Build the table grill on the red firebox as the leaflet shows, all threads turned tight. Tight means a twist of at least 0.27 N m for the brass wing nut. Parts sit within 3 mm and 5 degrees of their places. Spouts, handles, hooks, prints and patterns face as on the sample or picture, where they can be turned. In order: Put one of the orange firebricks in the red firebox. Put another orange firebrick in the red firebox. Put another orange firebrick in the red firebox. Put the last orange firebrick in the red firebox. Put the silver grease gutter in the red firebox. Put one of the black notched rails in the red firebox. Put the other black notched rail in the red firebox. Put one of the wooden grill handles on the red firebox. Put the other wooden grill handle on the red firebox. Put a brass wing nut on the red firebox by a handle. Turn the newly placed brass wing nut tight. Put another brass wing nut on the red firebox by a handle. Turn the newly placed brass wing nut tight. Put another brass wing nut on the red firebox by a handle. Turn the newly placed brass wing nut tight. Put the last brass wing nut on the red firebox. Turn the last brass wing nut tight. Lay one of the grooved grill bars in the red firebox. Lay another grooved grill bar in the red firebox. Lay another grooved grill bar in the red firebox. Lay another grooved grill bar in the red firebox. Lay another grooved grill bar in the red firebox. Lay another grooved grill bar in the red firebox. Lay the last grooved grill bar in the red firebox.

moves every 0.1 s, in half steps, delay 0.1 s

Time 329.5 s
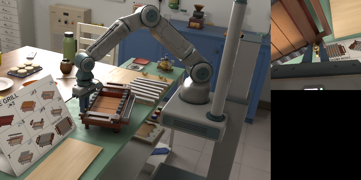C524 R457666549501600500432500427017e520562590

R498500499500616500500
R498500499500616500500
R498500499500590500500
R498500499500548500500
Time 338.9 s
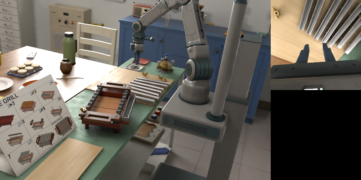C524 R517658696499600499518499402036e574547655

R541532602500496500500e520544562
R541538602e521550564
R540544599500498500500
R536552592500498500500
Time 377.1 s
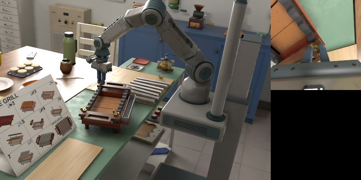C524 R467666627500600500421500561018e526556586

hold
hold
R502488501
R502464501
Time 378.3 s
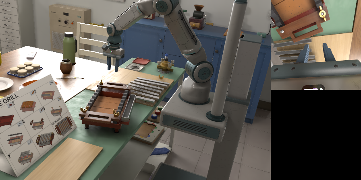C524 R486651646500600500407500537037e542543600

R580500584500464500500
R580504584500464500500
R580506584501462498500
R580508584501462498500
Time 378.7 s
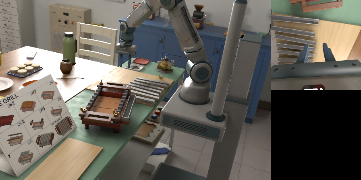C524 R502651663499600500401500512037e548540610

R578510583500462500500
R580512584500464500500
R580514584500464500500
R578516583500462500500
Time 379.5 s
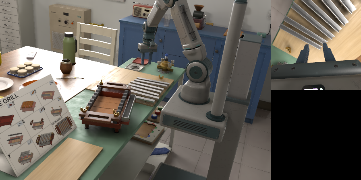C524 R534658697499600500408499462037e552543633

R575536580500464500500
R573542577500464500500
R569554572502468501500
R557566560502472501500
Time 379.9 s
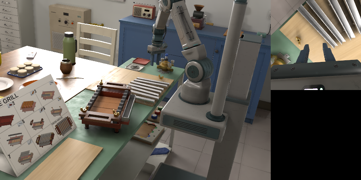C524 R550666712500600499420499440037e556550649

R540570541502478501500
R521566521
R507548506501494498500
hold
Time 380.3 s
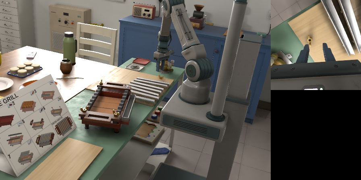C524 R557679720500600499428499430037e557557660

R498504499
hold
R500500500
R501500502500500500494
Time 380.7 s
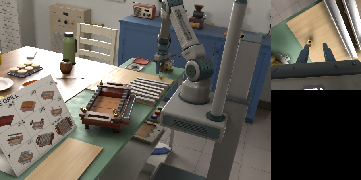C524 R557681719500600500429500430037e556557660

R507506506
R512514510
R516524515
R518528518
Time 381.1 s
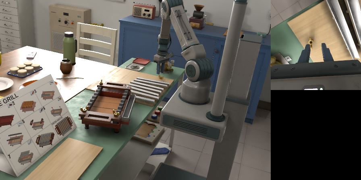C524 R558683721500600500429500430031e557559662

R513532514
R505534506
R500532500
R501526498
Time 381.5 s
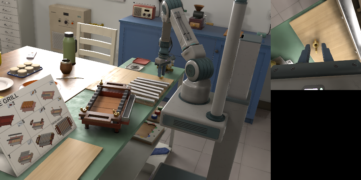C524 R560690723500600499429500430031e557564667

R500514500
hold
hold
R500500500500502500470
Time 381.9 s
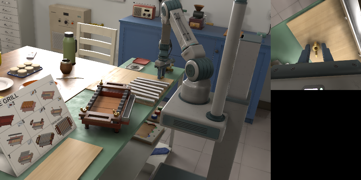C524 R560692723500600500429500430031e557565668

hold
hold
hold
R500496500
R499476498500496500500
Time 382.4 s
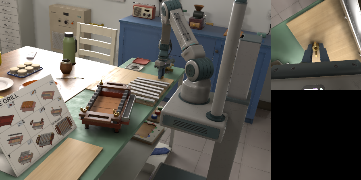C524 R560691723500600499429500430018e557565668

R497450495500492500500
R489426480500482500500
R480418463500474500500
R470424445500466500500
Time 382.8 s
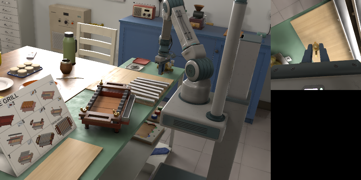C524 R557677718500600500439500421018e559556659

R465436436500462500500
R462450431500460500500e507454433
R462458431500460500500e506460437
R462464429498460499500
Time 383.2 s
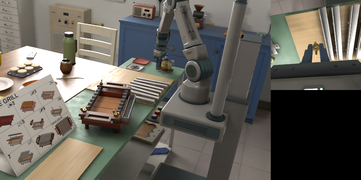C524 R551668706500600500460500408018e561545646

R462468429498460499500
R462474429498460499500
R460476430500460500500
R460478430500460500500
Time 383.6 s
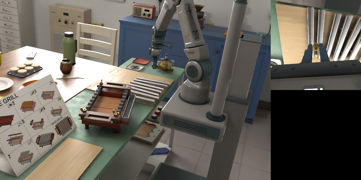C524 R543662692500600500487500401018e563539635

R460480428500460500500
R460482428498460499500
R460484428498460499500
R460486428498460501500
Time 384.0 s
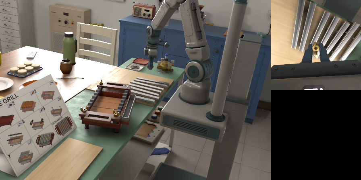C524 R535658677501600500516500401018e566535626

R460488428499460502500
R460488428500460500500
R460488430500460500500
R460492428500460500500
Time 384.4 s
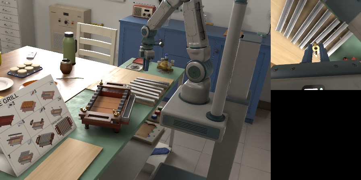C524 R527656663500600500543500410018e569533619

R460494428500460500500
R460494428498460499500
R460494428498462499500
R462496429500462500500
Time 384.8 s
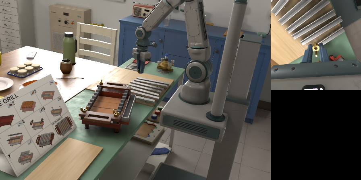C524 R519655648501600499566499425018e569532615

R460500428500460500500
R460502428499460502500
R460504430498460501500
R460508430498460499500
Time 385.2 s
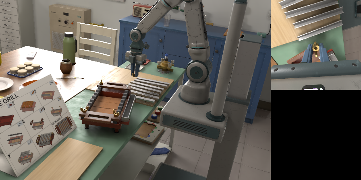C524 R511655634500600500584500446018e568532612

R461514433500462500500
R468524445500468500500
R480528461499476502500
R489520480
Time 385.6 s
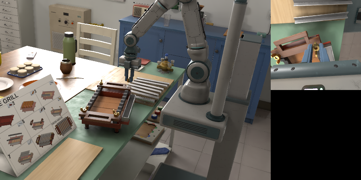C524 R504659622501600500594499467018e561534611

R496508493500496500500
hold
hold
R499506502
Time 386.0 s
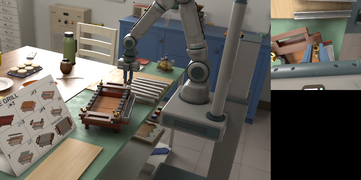C524 R504660621501600500595499469018e560535611

R499510502
R500516500
R500518500
R502518501
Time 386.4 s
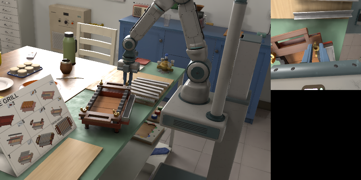C524 R504663621501600500595499468018e558536612

R500514500500508500500
R500508500500544500500
R500504500500586500500
R500504500500612500500
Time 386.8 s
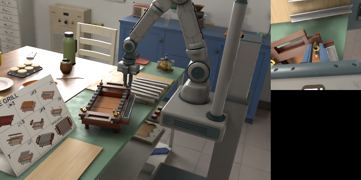C524 R504665621501600499582499443018e556536611

R500504500500618500500
R500504500500618500500e491502472
R500504500500610500500
R499504502500572500500
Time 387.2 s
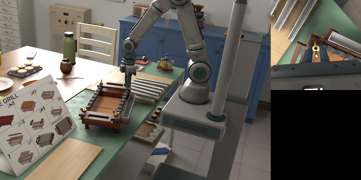C524 R504665621500600499509499400018e555536606

R499504502500532500500
hold
hold
R499504502500500500526
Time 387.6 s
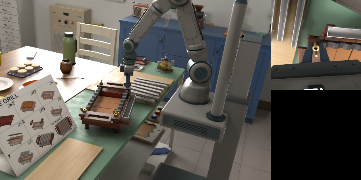C524 R504665621500600499503499400018e555536606

hold
hold
hold
R498496501
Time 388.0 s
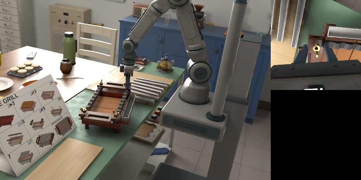C524 R504665622500600499503499400044e555536606

R480486513502508501500
R464478529502516501500
R469482541500520500500
R492492548500522500500
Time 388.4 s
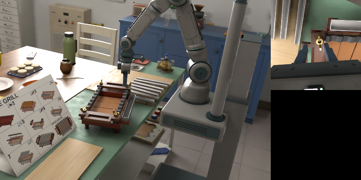C524 R499662626500600500494500400044e553537607

R521498543500522500500
R544500534500522500500
R557500510500520500500
R560500486500520500500
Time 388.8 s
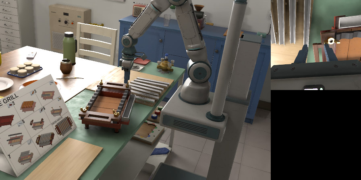C524 R505662633500600499479499402044e557536608

R546500463500520500500
R524502453500520500500
R492502454500520500500
R471502463501520498500
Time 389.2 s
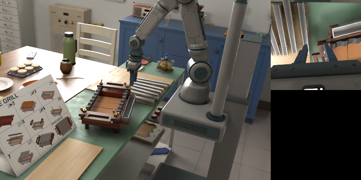C524 R511662625500600500465500406043e562534605

R454500487501520498500
R449500510498522499500
R461500534498522501500
R482500547499522502500
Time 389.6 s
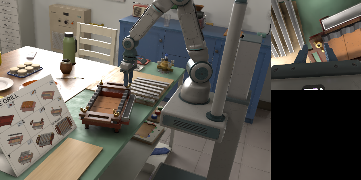C524 R502662626500600499451500413044e555536605

R512500543500522500500
R534500533500522500500
R551500511500520500500
R558500486502520501500
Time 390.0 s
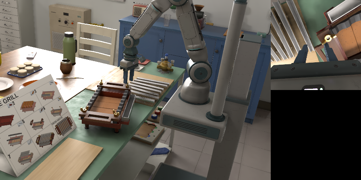C524 R507662632500600499439499421044e557535607

R547500460502520501500
R528500446501520498500
R500500448499520498500
R474500459500520500500
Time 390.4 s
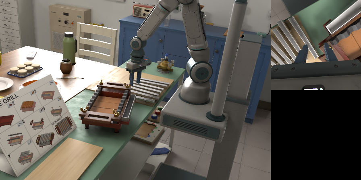C524 R513662623500600500428500431043e563533603

R457502483500520500500
R452502507500520500500
R461500533498522499500
R478500548499522502500
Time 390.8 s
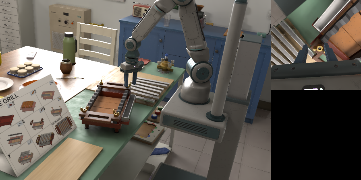C524 R505663623501600500418500442044e557535602

R505500547499520502500
R529500536500520500500
R547500511500522500500
R554500486500522500500
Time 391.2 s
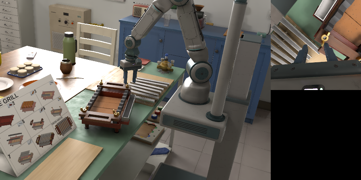C524 R509663630500600500411500455044e558535604

R545500461500520500500
R526500445501520498500
R500500442501520498500
R477500450500520500500
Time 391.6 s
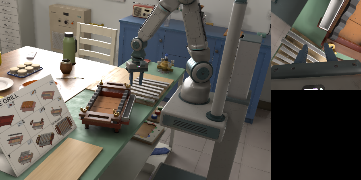C524 R515663621500600500405500469043e563533601

R459502476500520500500
R454502501500520500500
R461500528500520500500
R478500546498522501500
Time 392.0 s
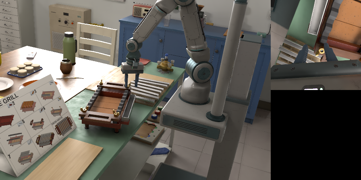C524 R506663621500600500401501484044e558535599

R501500552499522502500
R517500542500520500500
R501502504500512500500e495502490
R475506470
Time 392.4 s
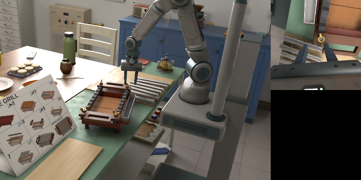C524 R507663627500600500400500496044e556536601

R471512463
R488516478
R500512494
hold
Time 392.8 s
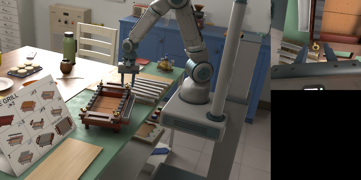C524 R504665622500600500400500496044e553537598

hold
hold
R502500501500500500460
R500500500500500500460
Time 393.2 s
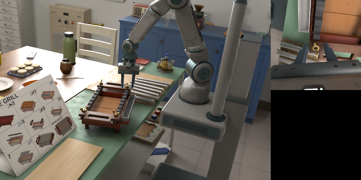C524 R504666622500600500400500496023e553537598

R500500500500500500477
hold
R500500500500508500500
R500500500500542500500
R500500500500582500500
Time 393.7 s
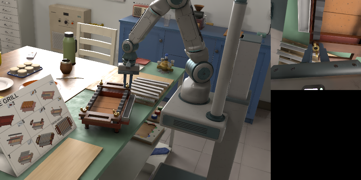C524 R504666622500600500400500500018e552537597

R500500500500604500500
R500500500500608500500
R500500500500610500500
R502500501501610498500
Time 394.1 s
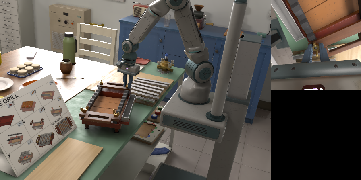C524 R504666622500600500424500565017e551538592

R502500501501610498500
R502500501500604500500
R500500500500570500500
hold
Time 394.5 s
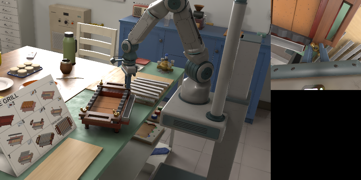C524 R504666622500600500484500599017e549540586

R500500500500510500500
hold
hold
R500500500500504500519
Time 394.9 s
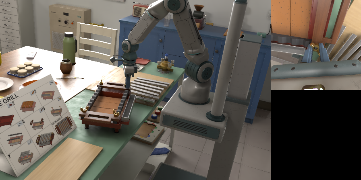C524 R504666622500600500489500599017e549540586

hold
hold
hold
R502488501
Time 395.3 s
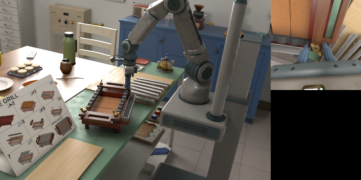C524 R504665622500600500491500600036e549540586

R502466501500498500500
R503454503500488500500
R506460508500474500500
R508474515500464500500
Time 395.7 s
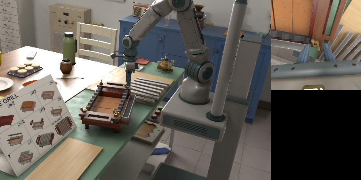C524 R504658622500600500483500598036e556537588

R511484518500460500500
R514490517500458500500
R514494517500458500500
R513498518500460500500
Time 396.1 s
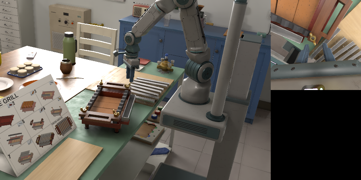C524 R507656626500600500455500589036e560535592

R513500518500460500500
R512500516500458500500
R512500516500458500500
R513502518500460500500
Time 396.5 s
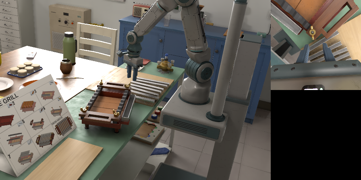C524 R509656629500600500431500573036e561534596

R513502518500460500500
R513504518500458500500
R511504518500458500500
R513506518500460500500
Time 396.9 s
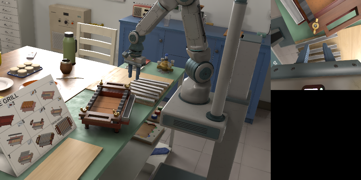C524 R512657633500600500413500550036e562534599

R514506517500460500500
R514508517500460500500
R511508518500458500500
R511508518500458500500
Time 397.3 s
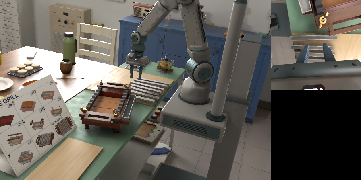C524 R515658636500600500403500523036e562533602

R514510517500460500500
R514510517500460500500
R513512518500460500500
R511512518502458501500
